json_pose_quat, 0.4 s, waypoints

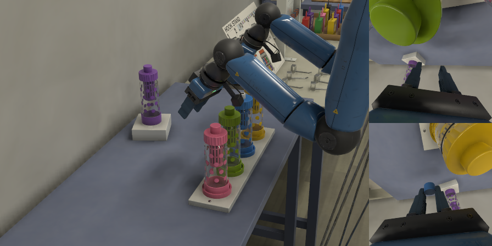R 504 -207 181, 47 2 -88, -6 100 0, 26. L 530 76 187, 55 -17 -81, 30 95 0, 44. Base. Camera 2 1284 793, 37 -82 -44, -92 -39 -4
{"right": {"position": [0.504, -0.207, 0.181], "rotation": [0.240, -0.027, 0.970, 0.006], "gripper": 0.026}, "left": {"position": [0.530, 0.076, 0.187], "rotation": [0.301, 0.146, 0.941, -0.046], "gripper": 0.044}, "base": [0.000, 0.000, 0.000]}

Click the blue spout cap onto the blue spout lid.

{"right": {"position": [0.447, -0.074, 0.243], "rotation": [0.236, -0.186, 0.953, 0.047], "gripper": 0.016}, "left": {"position": [0.529, 0.076, 0.188], "rotation": [0.302, 0.146, 0.941, -0.045]}}
